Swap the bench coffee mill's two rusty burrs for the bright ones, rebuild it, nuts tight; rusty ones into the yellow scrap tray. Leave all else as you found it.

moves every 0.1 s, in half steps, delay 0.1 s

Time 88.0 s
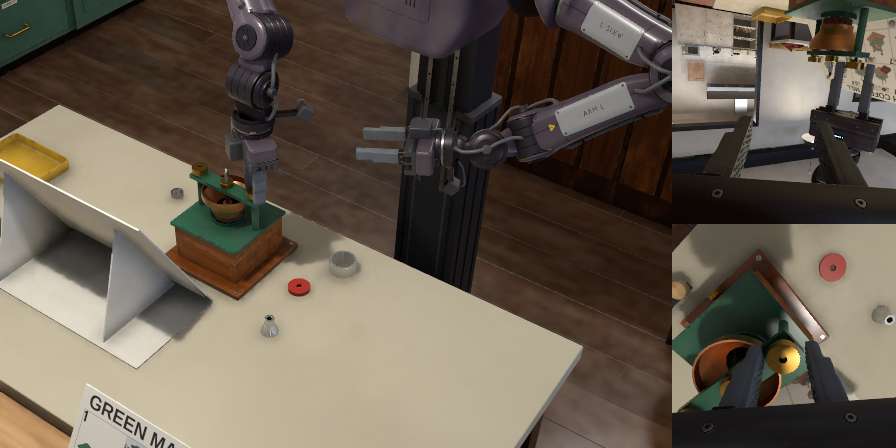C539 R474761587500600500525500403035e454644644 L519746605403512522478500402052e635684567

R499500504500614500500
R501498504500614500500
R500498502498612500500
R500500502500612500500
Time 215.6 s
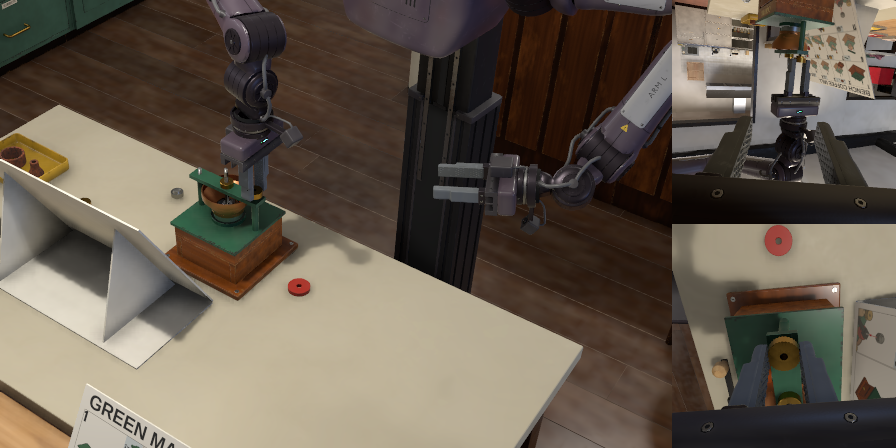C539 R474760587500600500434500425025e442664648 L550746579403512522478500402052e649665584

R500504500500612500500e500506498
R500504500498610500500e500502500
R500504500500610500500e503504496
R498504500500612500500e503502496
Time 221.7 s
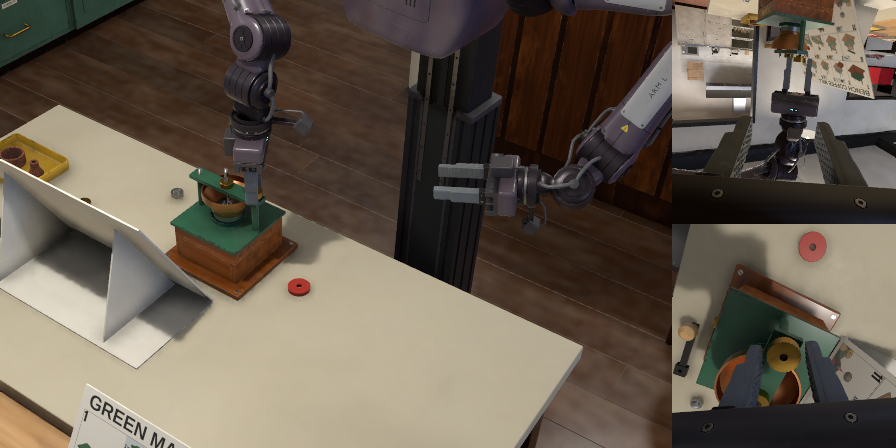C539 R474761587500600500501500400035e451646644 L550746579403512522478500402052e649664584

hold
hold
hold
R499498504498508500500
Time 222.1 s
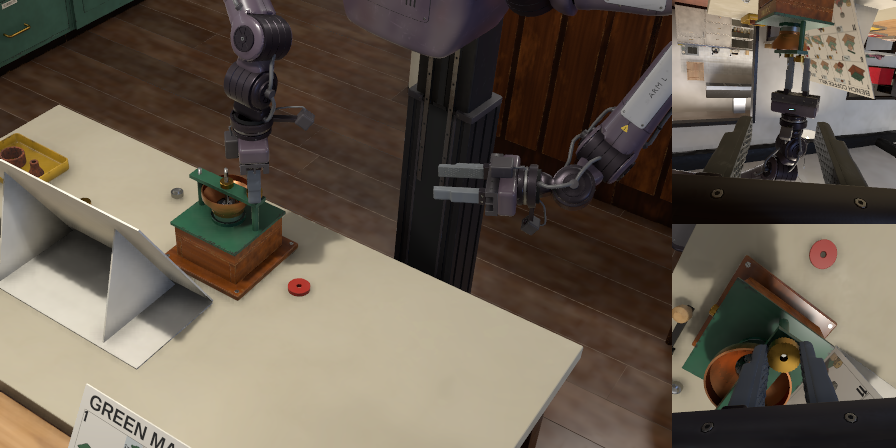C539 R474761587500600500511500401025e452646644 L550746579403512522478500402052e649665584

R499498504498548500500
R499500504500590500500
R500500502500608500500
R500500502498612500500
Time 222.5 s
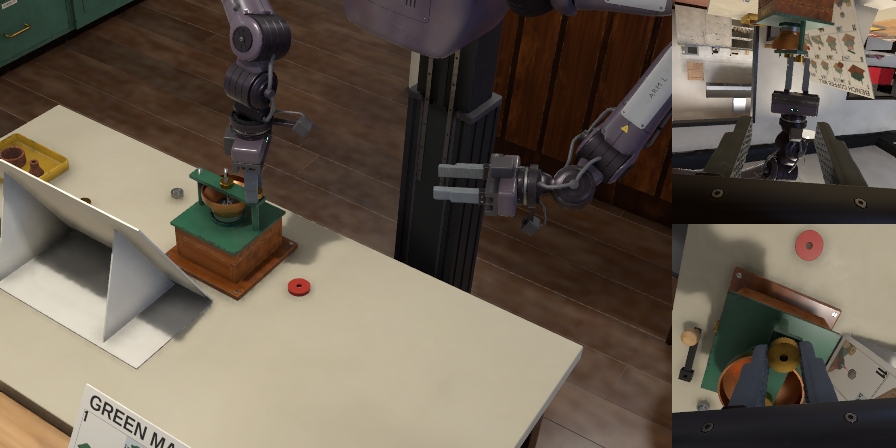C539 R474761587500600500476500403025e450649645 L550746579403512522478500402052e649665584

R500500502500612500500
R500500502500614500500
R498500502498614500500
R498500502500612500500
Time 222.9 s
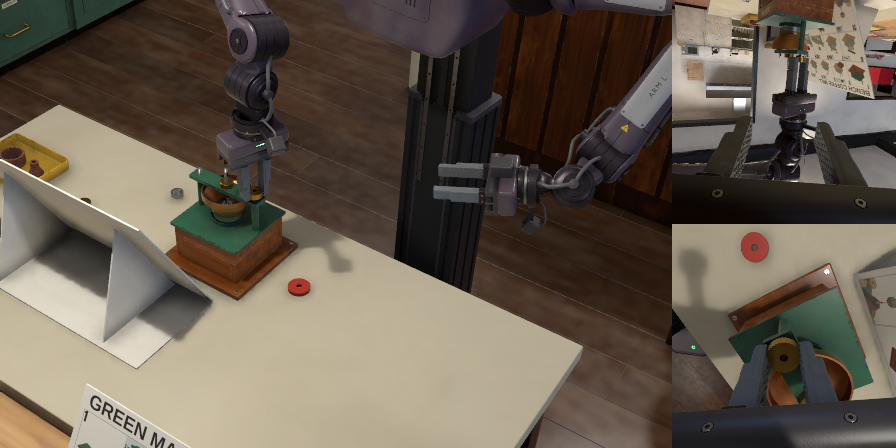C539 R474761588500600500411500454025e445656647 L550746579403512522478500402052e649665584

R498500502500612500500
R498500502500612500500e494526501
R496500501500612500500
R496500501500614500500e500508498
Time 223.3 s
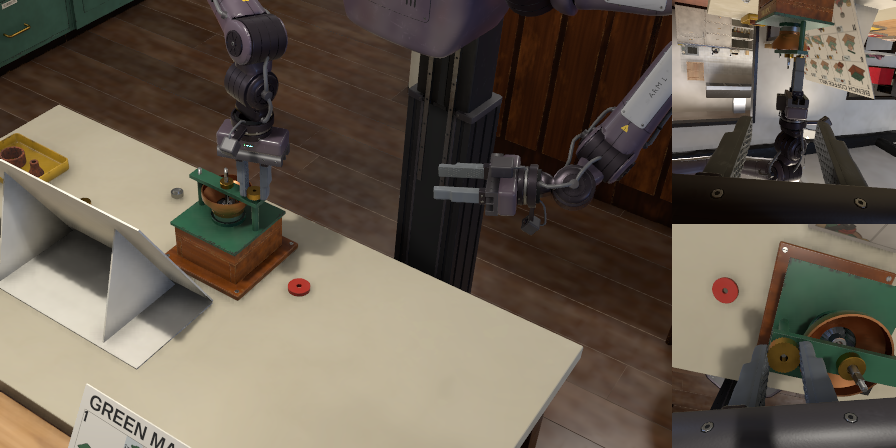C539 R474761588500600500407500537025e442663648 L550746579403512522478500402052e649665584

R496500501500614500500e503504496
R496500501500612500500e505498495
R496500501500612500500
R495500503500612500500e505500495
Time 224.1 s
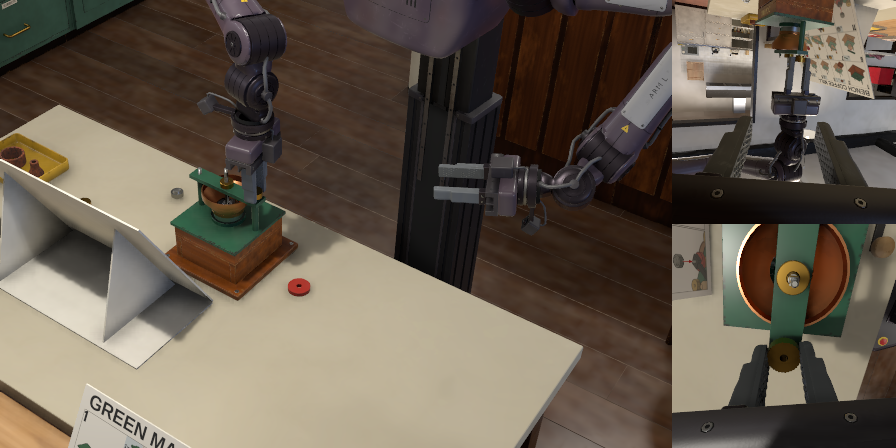C539 R474761587500600500550500587025e442664648 L550746579403512522478500402052e649665584

R495500505500612500500e503504496
R495500505500612500500e503504496
R495500505500614500500e505498495
R497500506500614500500e505500495
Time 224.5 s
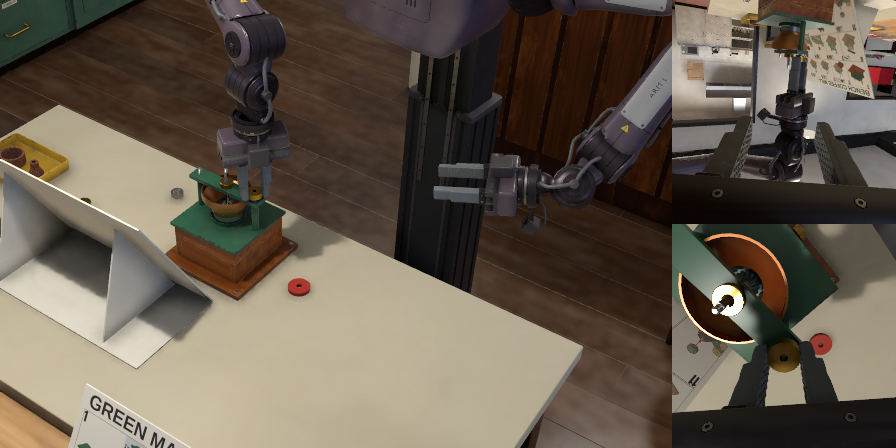C539 R474761587500600499598500520025e442665648 L550746579403512522478500402052e649664584

R497500506500612500500
R497500506500604498510
R497500506500566500500
hold
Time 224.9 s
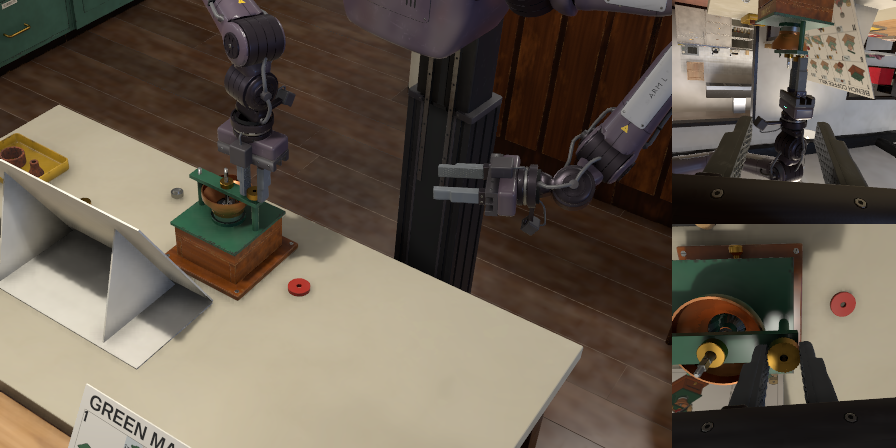C539 R474761587500600500580500441025e441668649 L550746579403512522478500402052e649665584

hold
R502498502
hold
hold
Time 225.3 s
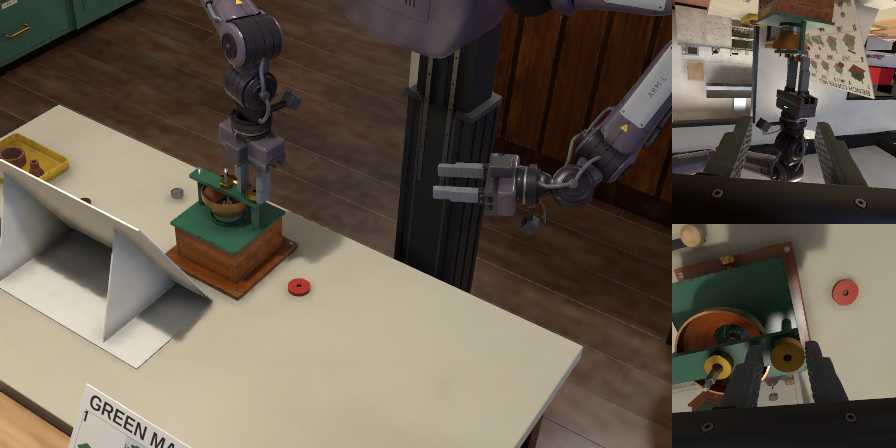C539 R474762588500600500574500432035e441669649 L549746579403512522478500402052e649665584

hold
hold
hold
R499500504500454500500e505480497
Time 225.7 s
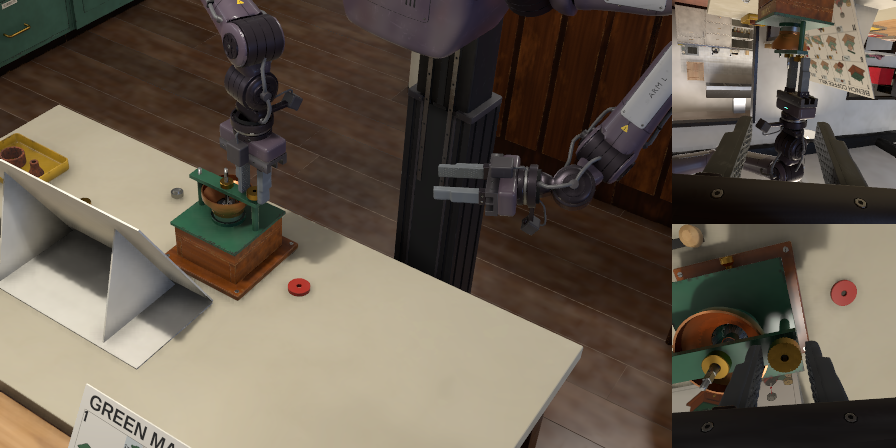C539 R474761587500600500574500433035e441669649 L550746579403512522478500402052e649665584

R499500504500406500500
R500498502500390500500
R501498504500390500500e509472495
R499498504500390500500
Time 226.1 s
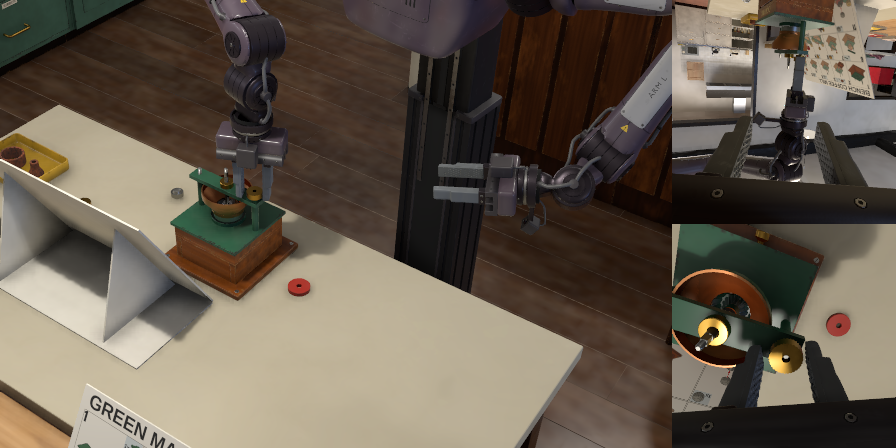C539 R474762587500600500600500492035e442664648 L550746579403512522478500402052e649665584

R500498502500388500500
R500498502500388500500e516472490
R499498504500390500500
R502498502500390500500e520466491
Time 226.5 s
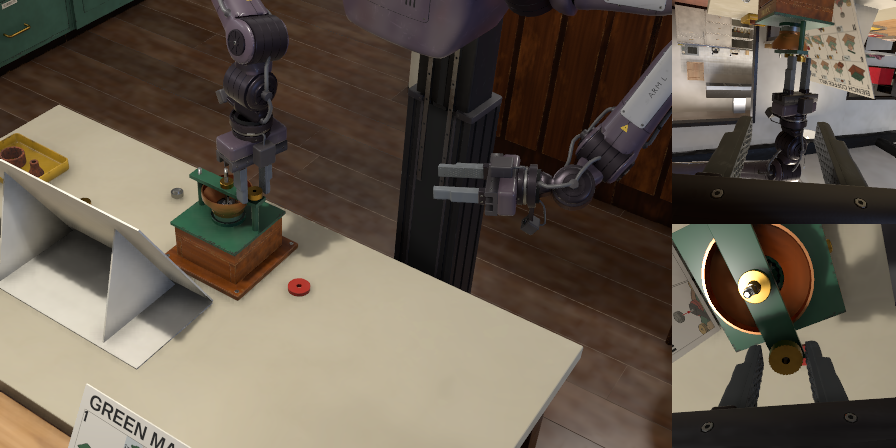C539 R474761587500600500572500570035e444658647 L550746579403512522478500402052e649665584

R502498502500388500500
R499498504500388500500
R499498504498390500500e521470493
R500498502498390500500e515482494
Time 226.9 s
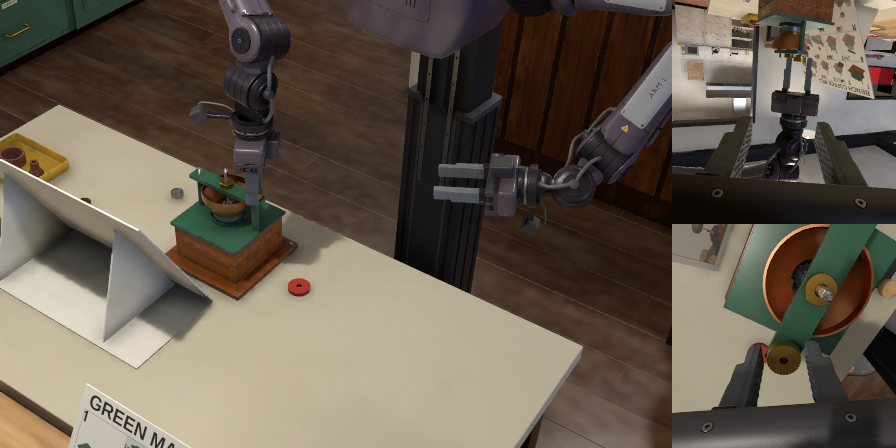C539 R474761587500600500495500600035e448651645 L550746579403512522478500402052e649665584

R500498502500388500500e505498497
R499500504500388500500
R499500504500390500500e503500496
R500498502500390500500e500502498
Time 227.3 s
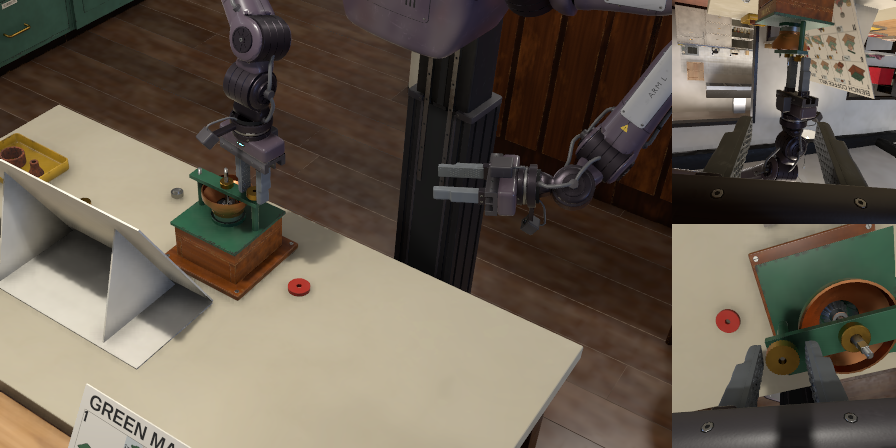C539 R474762587500600500422500563035e451648645 L550746579403512522478500402052e649665584

R500498502498388500500e502500498
R499498504498388500500e500502500
R499500504500390500500e498506498
R499500504500390500500e501506496
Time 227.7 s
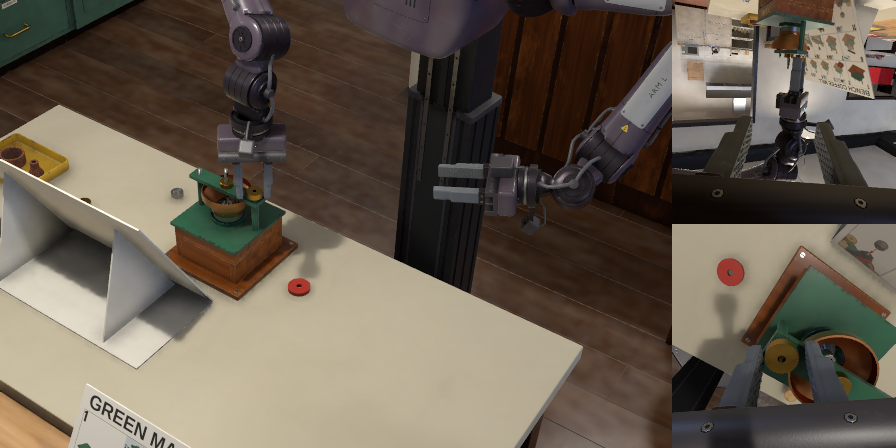C539 R474761587500600500401500483035e450648645 L550746579403512522478500402052e649665584

R500498502500388500500e503502496
R502498502500388500500e500504498
R502498502500390500500e503502496
R499498504500390500500e505498497
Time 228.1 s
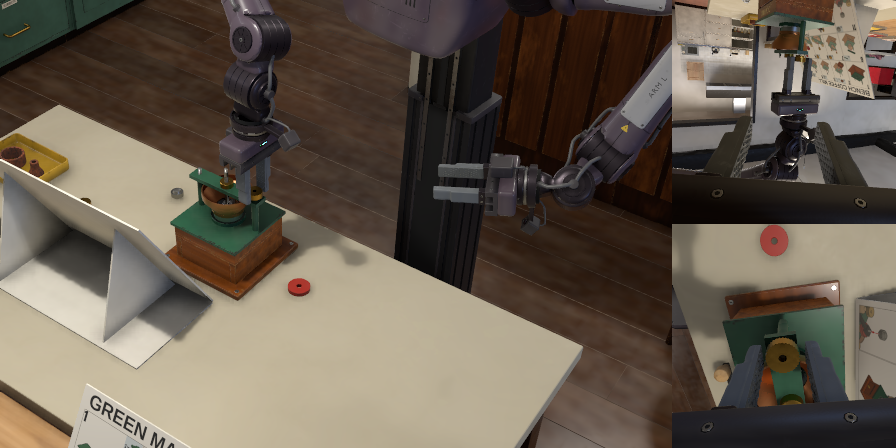C539 R474762587500600500447500415035e450648645 L550746579403512522478500402052e649665584

R499498504498396500481
R499500504500434500500
hold
hold
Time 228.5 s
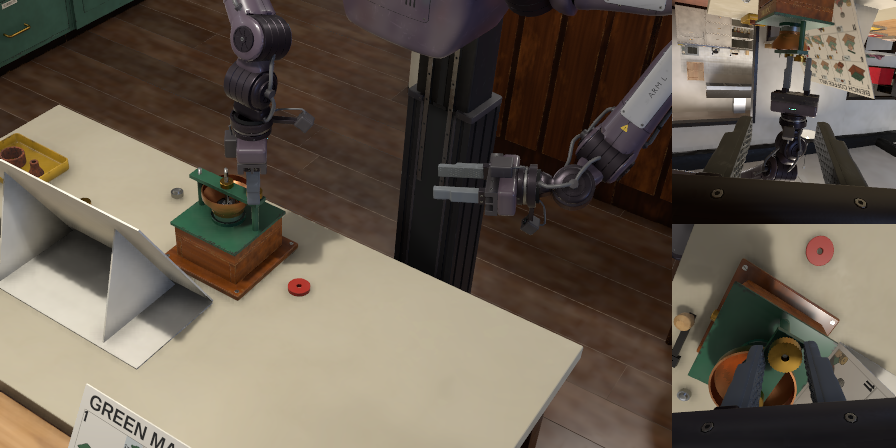C539 R474762587500600500505500400026e452646644 L550746579403512522478500402052e649665584

hold
hold
R499498504500508500500
R499498504500546500500
R499498504500588500500
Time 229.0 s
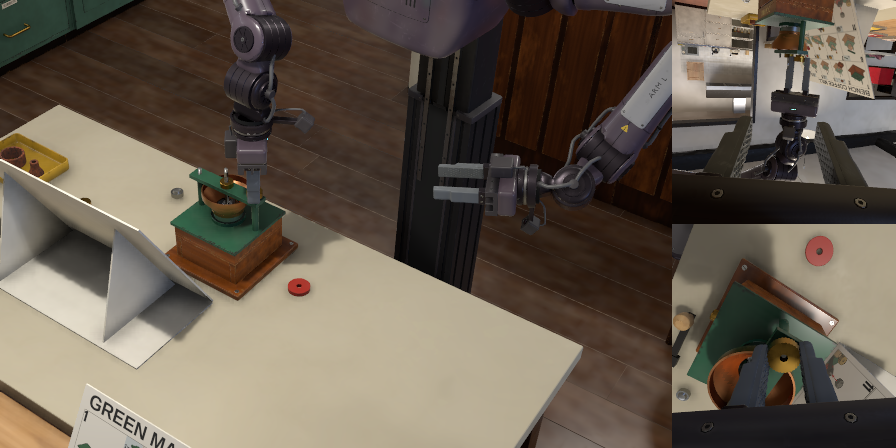C539 R474762587500600500502500400025e452646644 L550746579403512522478500402052e649665584

R500498502500608500500
R500498502500612500500
R500498502500612500500
R500498502500610500500
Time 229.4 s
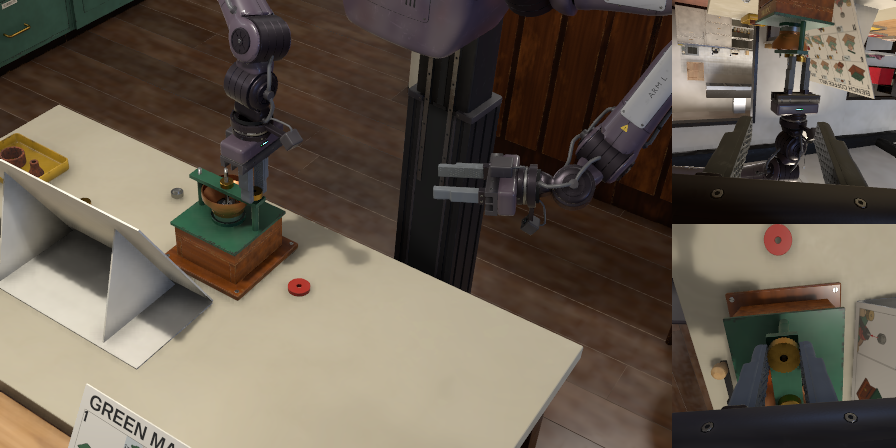C539 R474762587500600500434500425025e447653646 L550746579403512522478500402052e649665584

R498498502500610500500
R498498502500612500500
R498498502500612500500e491526503
R498498502500612500500
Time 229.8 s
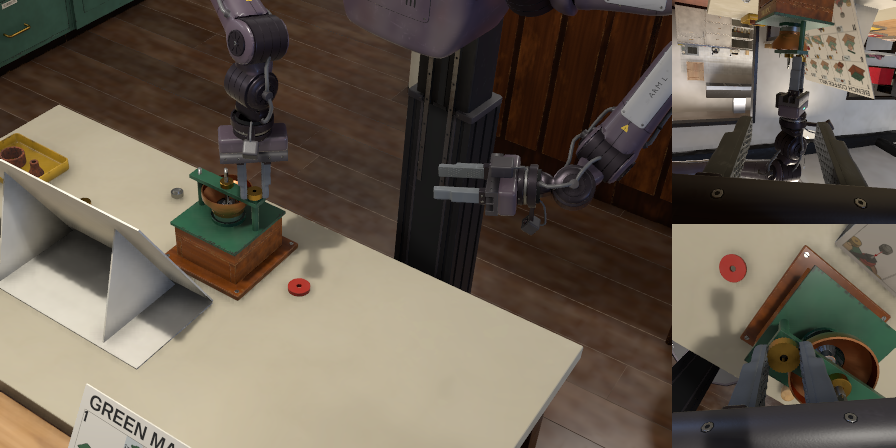C539 R474762588500600500400500500025e443660647 L550746579403512522478500402052e649665584

R496498501500612500500
R496498501500612500500e498510500
R496498501500612500500
R496498501500610500500e505498495
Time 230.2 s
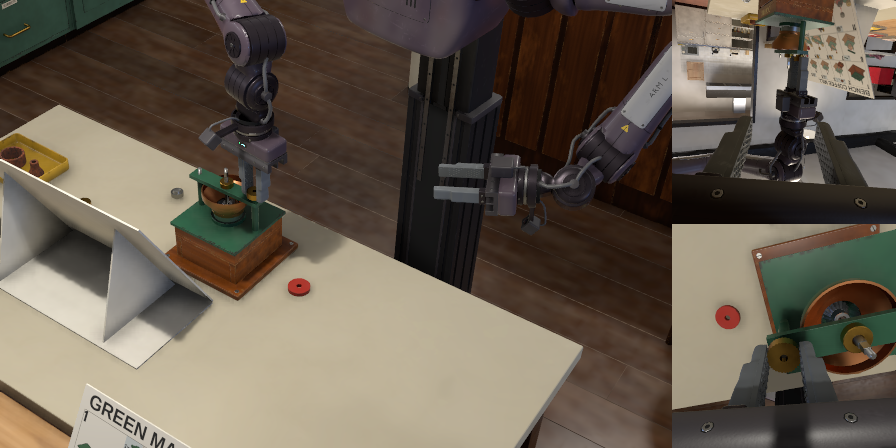C539 R474762587500600500434500575025e442665648 L550746579403512522478500402052e649665584

R496498501500612500500
R495498503500612500500e502496498
R495498503500612500500e502494498
R495498503500610500500e507494493
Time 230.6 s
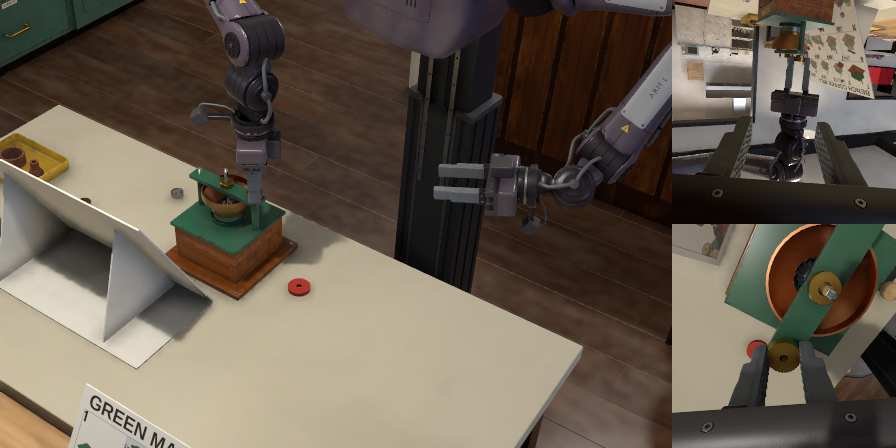C539 R475762587501600500512500599025e441665648 L550746579403512522478500402052e649665584

R495498503500610500500e503502496
R495498503500612500500e505498495
R495498505500612500500e505502495
R495498505500610500500e505500495
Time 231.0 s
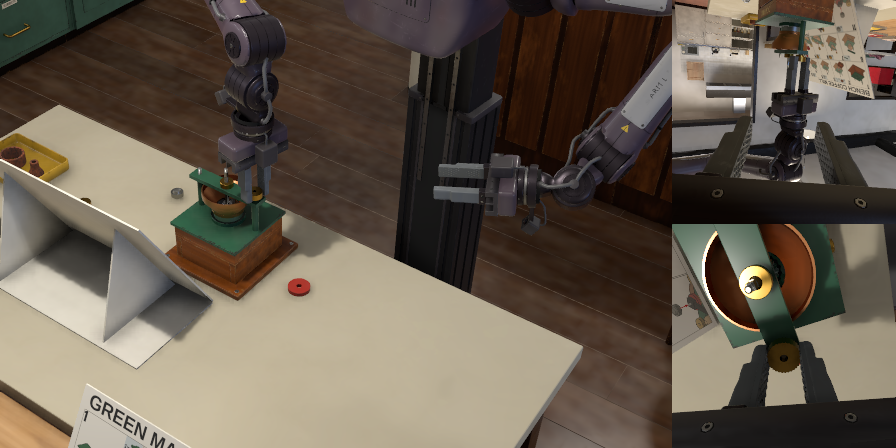C539 R474762587500600499582500557025e442665648 L550746579403512522478500402052e649665584

R495498505500612500500e503504496
R497498506500612500500e503502496
R497498506500612498500e503506496
R497498506500604498510
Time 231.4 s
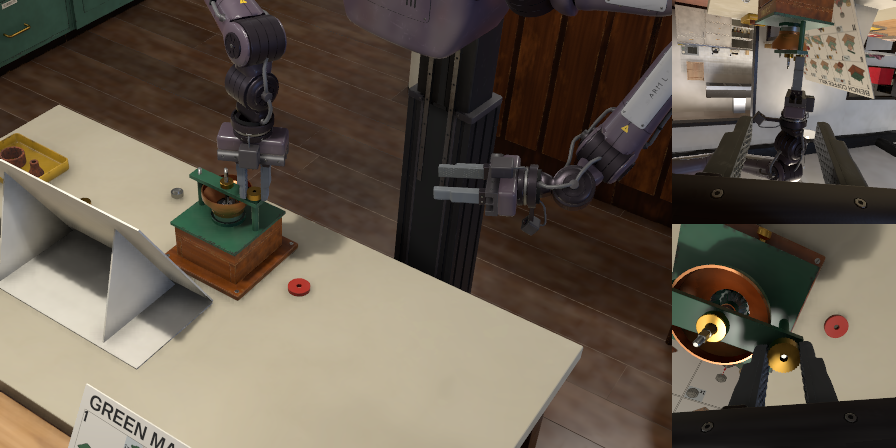C539 R474762587500600499597500476025e441665648 L550746579403512522478500402052e649665584

R497498506500564498500
hold
hold
R504500503500500500500
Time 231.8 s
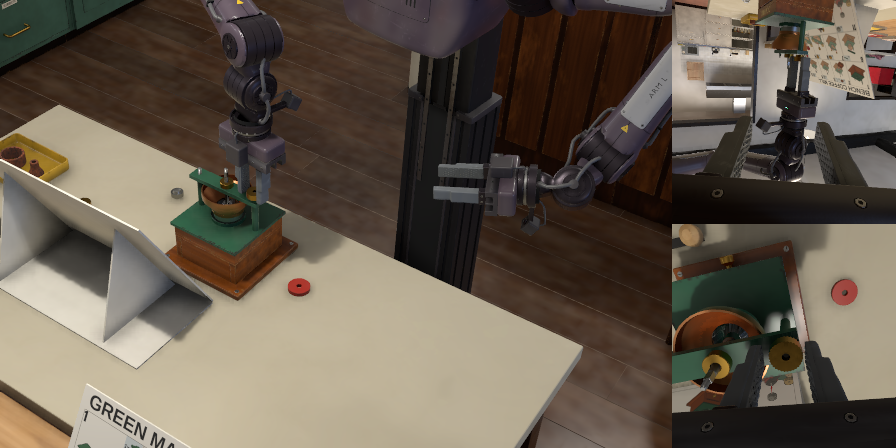C539 R473762587500600500574500433035e441668649 L550746579403512522478500402052e649664584

hold
hold
hold
R499498504
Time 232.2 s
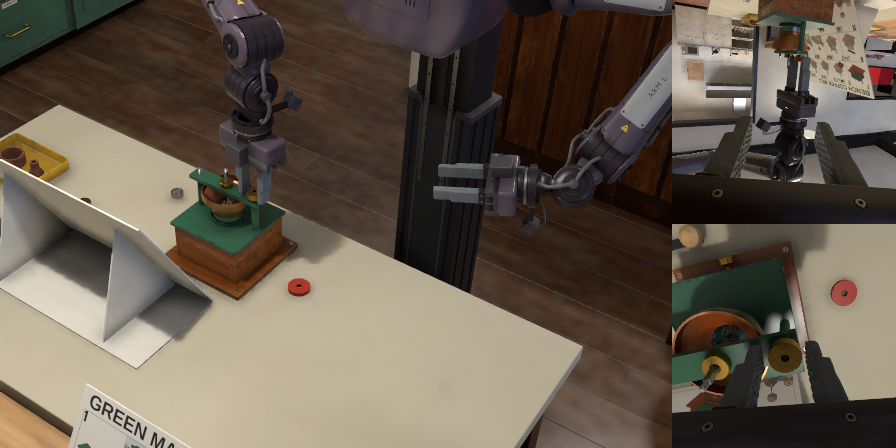C539 R474762587500600500574500433035e441668649 L550746579403512522478500402052e649665584

R499498504500492500500
R499498504500452500500
R500498502500410500500e509474493
R500498502500392500500
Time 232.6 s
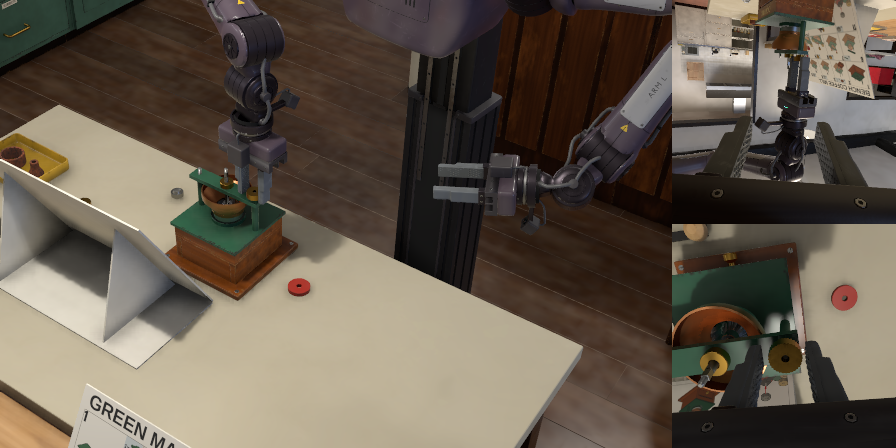C539 R474762587500600500583500445035e441667648 L550746579403512522478500402052e649665584

R501498504500390500500
R501500504500388500500e511470494
R500498502498388500500
R498498502500390500500
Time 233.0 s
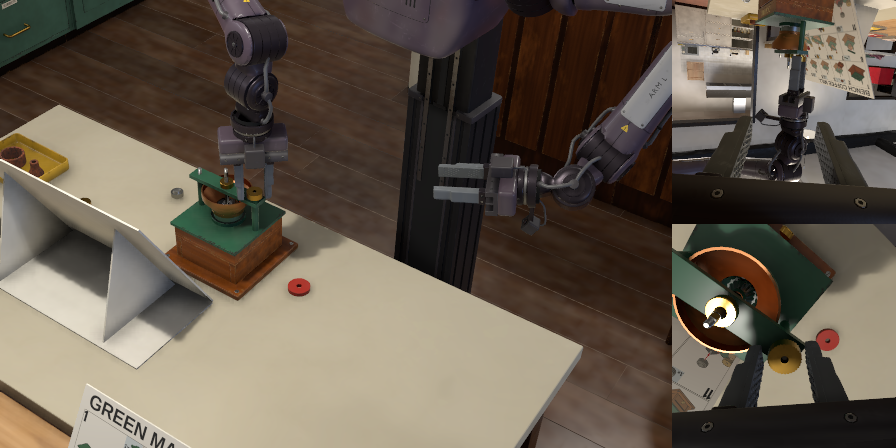C539 R474762587500600500597500524035e443660647 L550746579403512522478500402052e649665584

R499500504500390500500e520470489
R502498502500388500500
R499498504498388500500
R499498504498390500500e524466491
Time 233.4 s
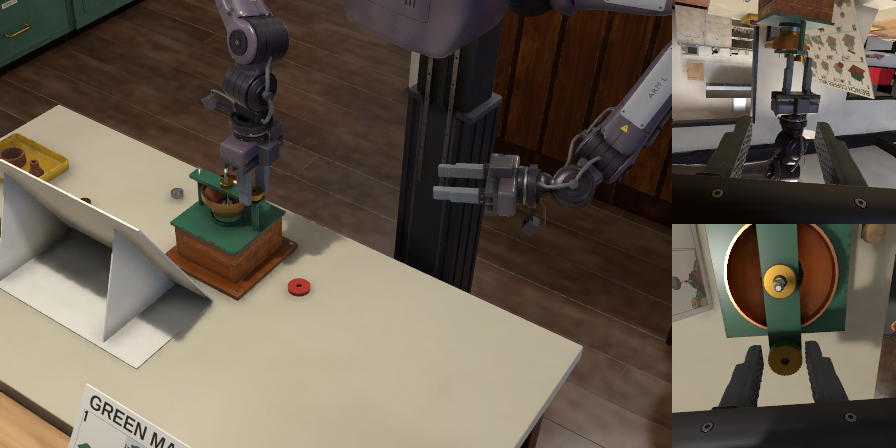C539 R474762587500600500546500589035e447654646 L550746579403512522478500402052e649665584

R499498504500390500500e524472489
R500498502500388500500e513488492
R500498502500390500500e500502498
R500498502498390500500e500504498
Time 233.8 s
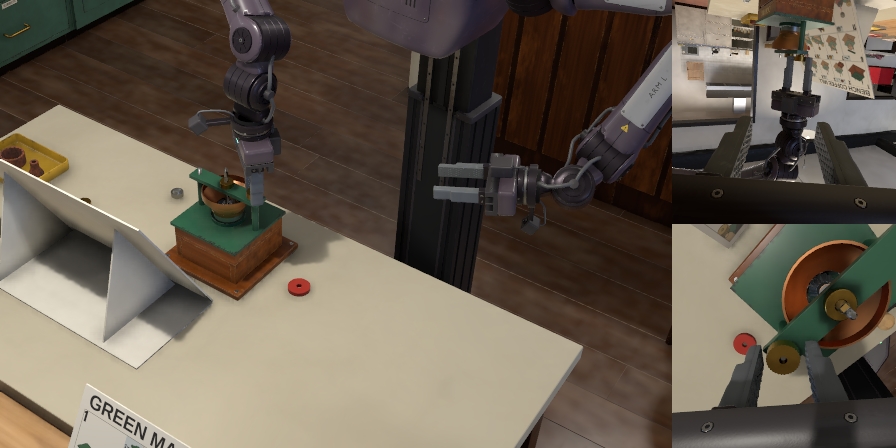C539 R474762587500600500464500593035e450648645 L550746579403512522478500402052e649665584

R499500504498388500500e502500498
R499498504500388500500e500502498
R499498504500390502500e498508498
R500500502498390500500
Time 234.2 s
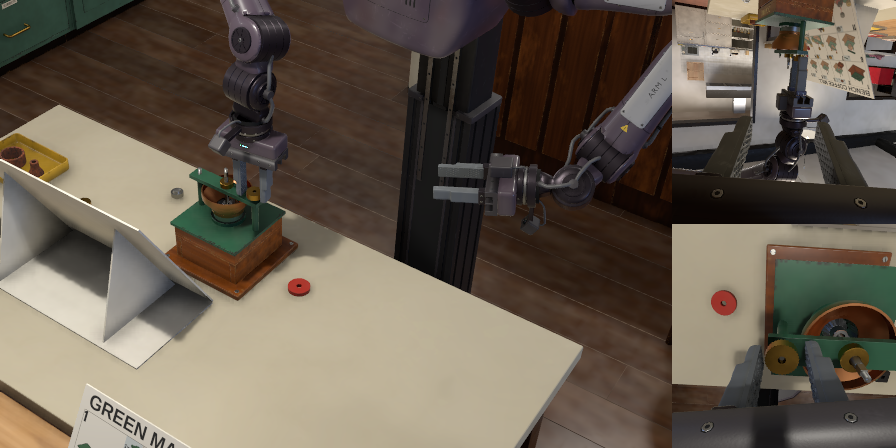C539 R474762587500600500406500535035e450648645 L550746579403512522478500402052e649664584

R500500502500388500500e505498497
R499498504500388500500e503502496
R501498504500388500500e505498497
R500498502500390500500e503502496
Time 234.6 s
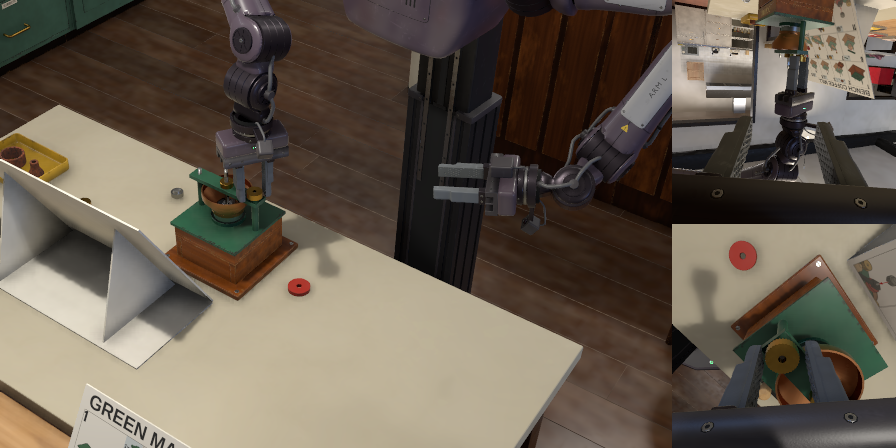C539 R474762587500600500412500453035e450648645 L550746579403512522478500402052e649665584

R500498502500390500500e498506498
R499500504500388500500e500502498
R499500504500396500481e500504498
R500498502500436500500
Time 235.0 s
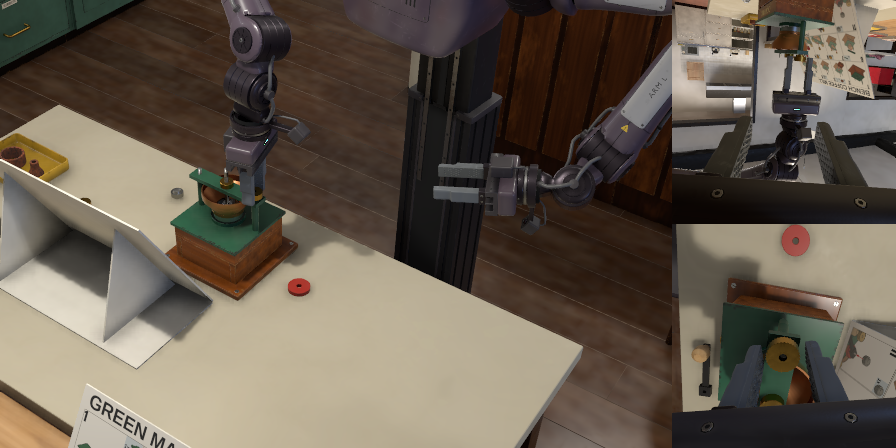C539 R474762587500600500477500403035e451648644 L550746579403512522478500402052e649664584

R500498502
hold
R499498504500500500500
hold
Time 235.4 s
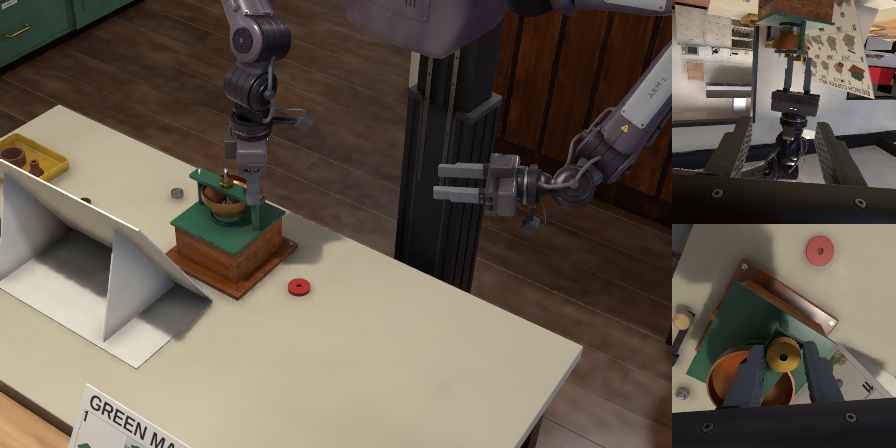C539 R474762587500600500505500400026e451648644 L550746579403512522478500402052e649665584

R499498504498508500500
R499498504498546500500
R499498504500588500500
R500498502500608500500
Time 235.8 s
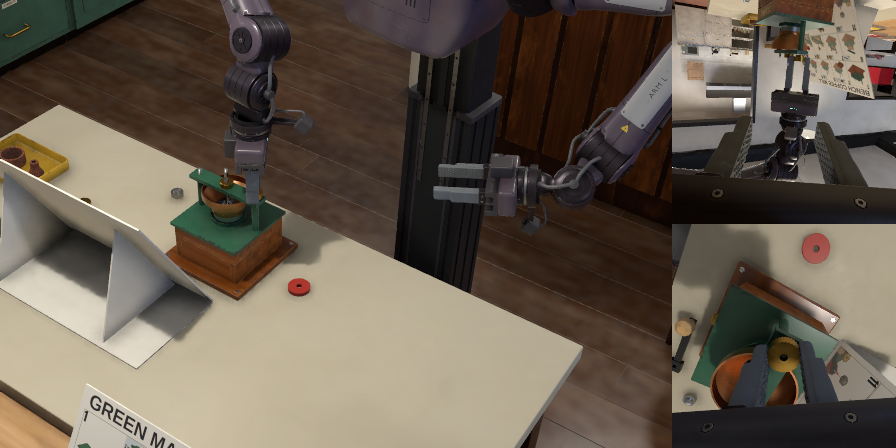C539 R474762587500600500490500400025e449649645 L550746579403512522478500402052e649665584

R500498502500612500500
R500498502500612500500
R500498502500610500500
R500498500500610500500
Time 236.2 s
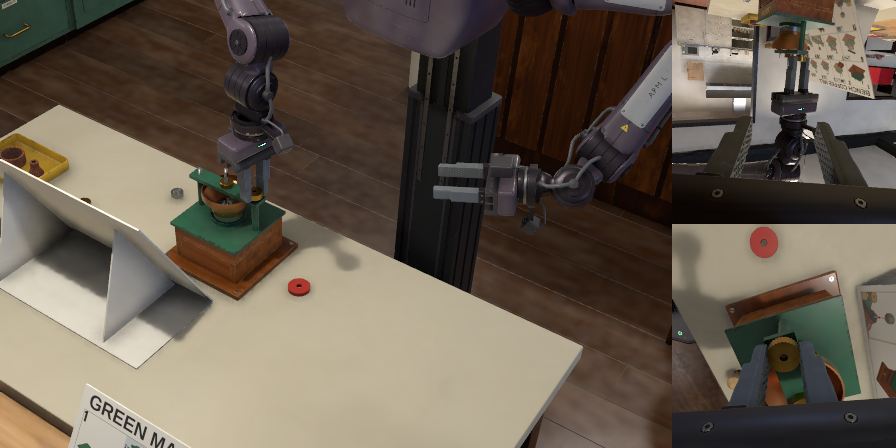C539 R474762588500600500420500441025e445657647 L550746579403512522478500402052e649665584

R498498500500612500500
R498498500498612500500e494526501
R498498500498612500500
R496498499500612500500e500508498
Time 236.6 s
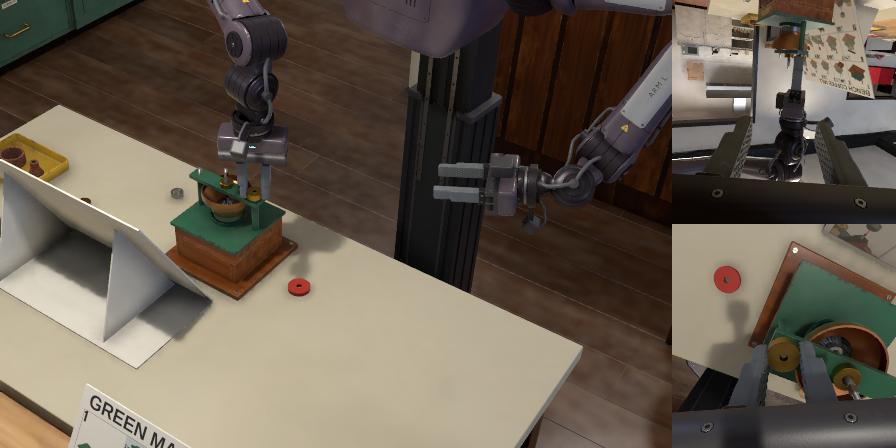C539 R474762588500600500402500520025e442663648 L550746579403512522478500402052e649665584

R496498499500612500500
R496498501500612500500e502496498
R494498501500610502500
R494498501500610502500e505498495
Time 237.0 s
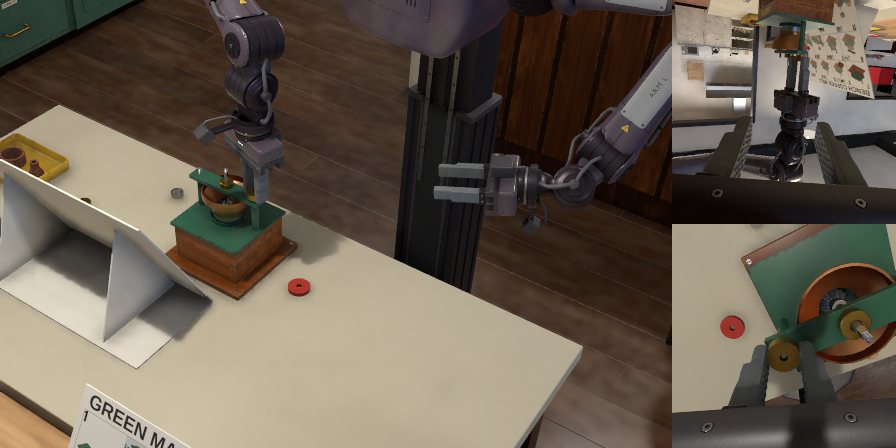C539 R475762588501600500450500587025e442665648 L550746579403512522478500402052e649665584

R494498501500612502500e503500496
R493498503500612502500e502494498
R493498503500612500500e502496498
R493498503500612500500e502496498
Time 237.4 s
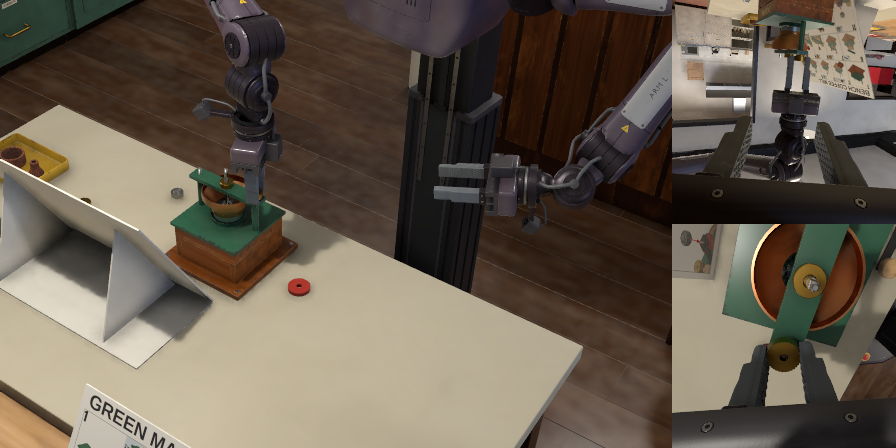C539 R475762587501600500532500595025e442665648 L550746579403512522478500402052e649665584

R495498505502612500500e503502496
R495498505502610500500e503500496
R495498505502610500500e503500496
R495498505502612500500e503500496
